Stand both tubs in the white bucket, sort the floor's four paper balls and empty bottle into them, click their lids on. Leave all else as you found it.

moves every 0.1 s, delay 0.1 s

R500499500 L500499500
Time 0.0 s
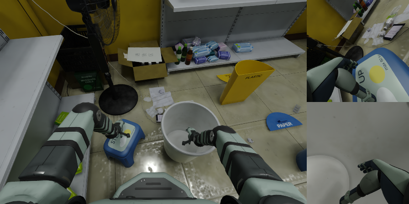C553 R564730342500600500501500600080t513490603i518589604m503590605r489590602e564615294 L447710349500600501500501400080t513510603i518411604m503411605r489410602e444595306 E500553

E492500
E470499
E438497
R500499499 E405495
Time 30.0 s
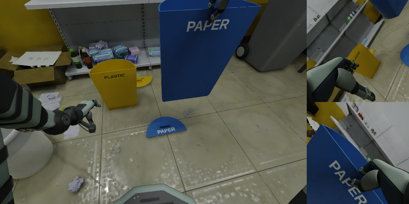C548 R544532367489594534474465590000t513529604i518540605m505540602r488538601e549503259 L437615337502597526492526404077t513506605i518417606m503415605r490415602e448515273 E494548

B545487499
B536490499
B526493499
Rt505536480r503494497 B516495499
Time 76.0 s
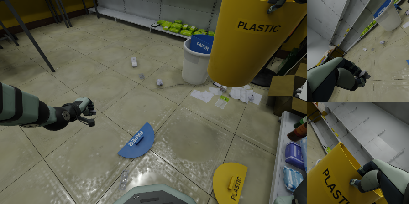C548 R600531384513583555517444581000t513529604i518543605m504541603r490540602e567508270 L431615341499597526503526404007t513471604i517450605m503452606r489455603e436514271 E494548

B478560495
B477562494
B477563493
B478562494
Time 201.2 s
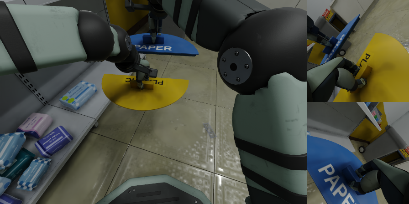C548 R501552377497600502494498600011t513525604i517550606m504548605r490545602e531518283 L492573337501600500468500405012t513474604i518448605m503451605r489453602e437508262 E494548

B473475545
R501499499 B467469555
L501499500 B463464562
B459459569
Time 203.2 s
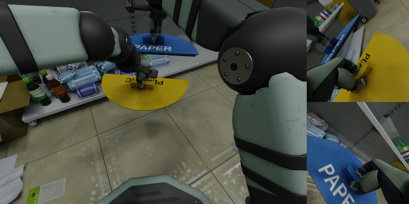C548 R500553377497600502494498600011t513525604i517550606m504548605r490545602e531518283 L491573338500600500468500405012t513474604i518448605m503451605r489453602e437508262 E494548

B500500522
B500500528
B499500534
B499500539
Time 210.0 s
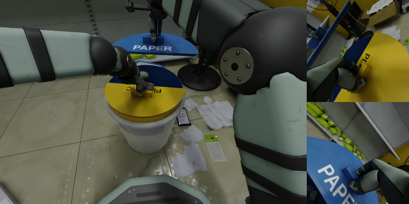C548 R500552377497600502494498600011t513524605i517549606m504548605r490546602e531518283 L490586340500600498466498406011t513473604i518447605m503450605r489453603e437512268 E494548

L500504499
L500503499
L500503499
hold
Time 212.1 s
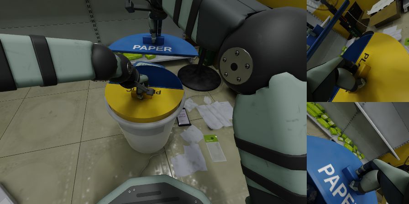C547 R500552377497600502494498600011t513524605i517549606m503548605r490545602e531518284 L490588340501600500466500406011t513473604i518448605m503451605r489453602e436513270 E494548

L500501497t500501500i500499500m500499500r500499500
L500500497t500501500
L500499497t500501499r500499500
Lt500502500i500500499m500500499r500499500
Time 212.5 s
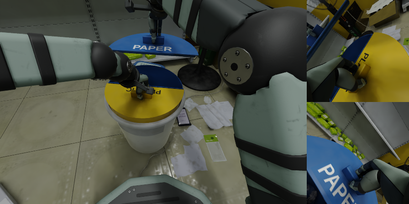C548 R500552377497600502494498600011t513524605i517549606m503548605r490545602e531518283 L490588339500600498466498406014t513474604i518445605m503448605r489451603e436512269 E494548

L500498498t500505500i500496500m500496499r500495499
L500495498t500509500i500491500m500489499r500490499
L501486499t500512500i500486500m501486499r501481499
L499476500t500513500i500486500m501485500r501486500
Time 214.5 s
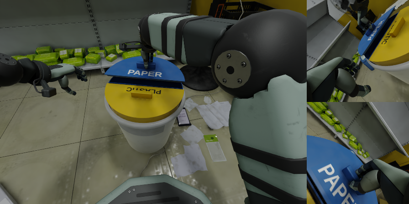C548 R493577373497600502495498600011t513524605i517549606m503548605r490545602e529518283 L432577340508597522467524409050t513491604i518429605m504429605r489429602e388531245 E494548

Rt500513496m500497499 L501499499
hold
hold
L500499500
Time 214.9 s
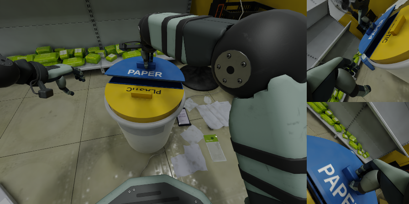C548 R493577373497600502494498600011t513525605i517549606m503548606r490545602e529518283 L431577340508597523467524409050t513491604i518429605m504429605r489429602e387532245 E494548

hold
R501503499
R502511499500500499500
R502516499
R501516499499500499500
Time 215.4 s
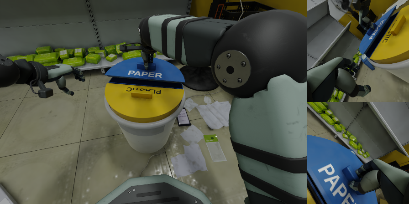C548 R493579373497600502494498600011t513525605i517549606m503548606r490546602e529519283 L431577340508597523467524409050t513491604i518429605m504429605r489429602e388532245 E494548

R500511499
R501507499
R501505500
R501505501
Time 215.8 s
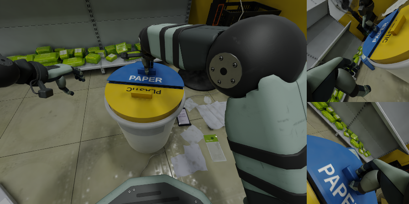C548 R493585372498600501494499600011t513525605i517549606m503548606r490546602e529520284 L431577340508597523467524409050t513491604i518429605m504429605r489429602e388532245 E494548

R500504501
R501503500
R501502500
hold
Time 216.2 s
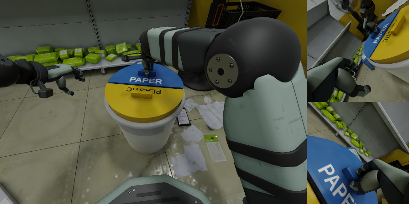C548 R493587373498600501494499600011t513525605i517550606m503548606r490546603e528521285 L431577340508597523467524409050t513491604i518429605m504429605r489429602e388532245 E494548

hold
hold
R500503499
R500507499
R500509499
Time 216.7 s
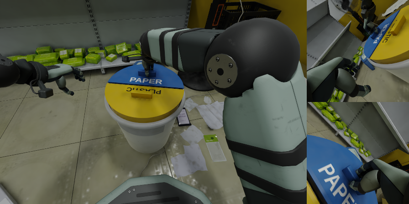C547 R493588373498600502495498600011t513525605i517549606m503548606r490545602e528521285 L431577340508597523467524409050t513491604i518429605m504429605r489429602e388532245 E494548

R500511498
R500512498t499513496i500493497
R501512498
R501511498
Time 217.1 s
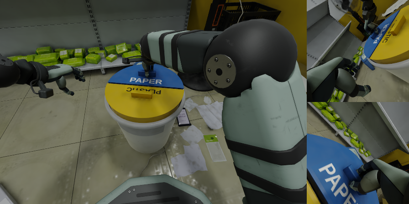C547 R493589373498600502495498600011t513525604i517549605m503547605r490545602e528521286 L431577341508597523467524409050t513491604i518429605m504429605r489429602e388533245 E494548

R501511497
R500512498
R500512498
R500512498499499499500t501513497i500492498m500497498
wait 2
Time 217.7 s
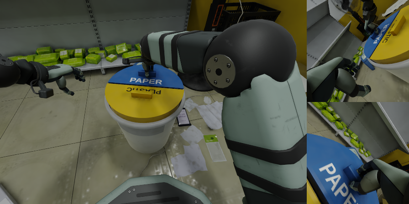C547 R493589374498600503494497600011t513525604i517550605m503548605r490546602e528521286 L431577341508597523467524409050t513491604i518429605m504429605r489429602e388533246 E494548

R501509497t500506499i500496499m500498500
R501505497t499500500i500500499m500500501r500499500
R500503498t500499500r500501500
R500502498i500500499m500501500r500501500
R500501498t500499500i500501500r500502500
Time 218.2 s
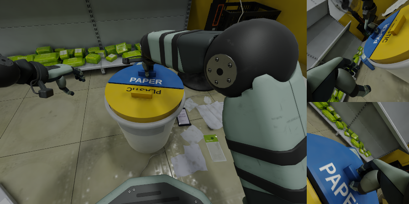C547 R493589373498600502494498600013t513524604i517551605m503548606r490546603e528521286 L431578341508597523467524409050t513491604i518429605m504429605r489429602e388532245 E494548

Rt500498500m500502500
R501499499t499494500i500505500m500506500r500505500
R501496499t499489500i500510500m501511499r500510499
R501485499t499486500i500514500m501516499r500512499
R502475498t500488500i500512500m500514500r500515500
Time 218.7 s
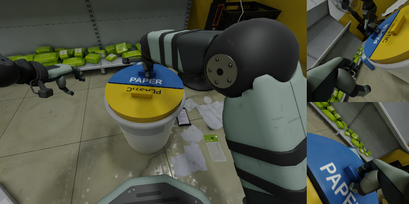C548 R493589373499600501494499600024t513519604i517556605m503554605r490552602e528521285 L431577340508597523467524409050t513491604i518429605m504429605r489429602e388532245 E494548

R510469493501500500500t500491500i500510500m500511500r500511501
R522470486503501500500t500496500i500505500r499511500
R535480477504501500500t500499500m500503500
R543494471505500500500t500501500
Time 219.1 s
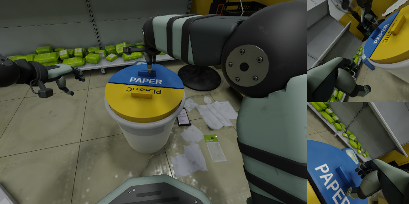C548 R498577370499600504494496600050t512507604i517570605m503570605r490567603e532515279 L431577340508597523467524409050t513491604i518429605m504429605r489429602e388532245 E494548

R546501469506500500500r500501500
R546502469506500500500
R543502471505500500500
R540502473504500500500e543492481
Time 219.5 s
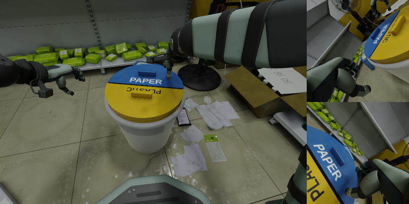C548 R517576357499599512494488599050t512508604i518570605m503570605r489571602e545505265 L431577340508597523467524409050t513491604i518429605m504429605r489429602e387532245 E494548

R539503474504500500500e571502494
R539503474504500500500e588516503
R538502475504501499500e582526503
R534501477503501499500e567530501
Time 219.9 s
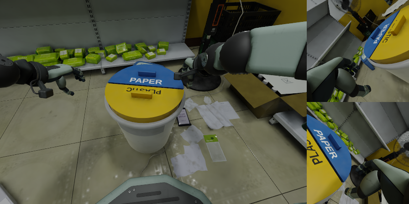C548 R533577346498598519494481598050t512508604i517570605m503570605r489571602e573506260 L431578341508597523467524409050t513491604i518429605m504429605r489429602e387533245 E494548

R529501480503500500500e553531500
R523501484502500500500e540527499
R515501490e525519500
R507500495e510509501
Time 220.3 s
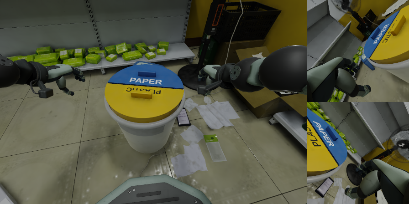C547 R545577338499597524494475597050t512508604i517570605m503570605r489571602e597519260 L431578341508597523467524409050t513491604i518429605m504429605r489429602e387533245 E494548

hold
R500500500501500500500
R500500500
hold
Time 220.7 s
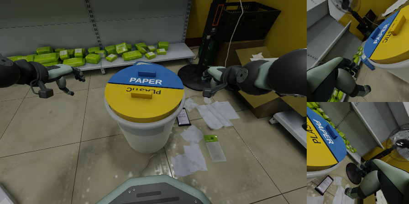C547 R547577337499597525494475597050t512508604i517570605m503570605r489571602e600521260 L431578341508597523467524409050t513491604i518429605m504429605r489429602e387533245 E494548

hold
hold
hold
hold
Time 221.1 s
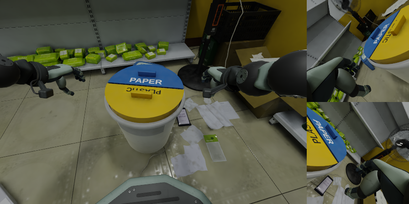C547 R547578337499597525494475597050t512508604i517570605m503570605r489571602e600521260 L431578341508597523467524409050t513491604i518429605m504429605r489429602e387533245 E494548

hold
hold
hold
hold
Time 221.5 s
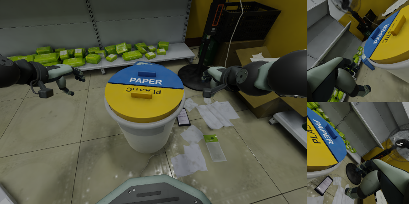C547 R547578337499597525494475597050t512508604i517570605m503570605r489571602e600521260 L431578341508597523467524409050t513491604i518429605m504429605r489429602e387533245 E494548

hold
hold
hold
hold
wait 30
done
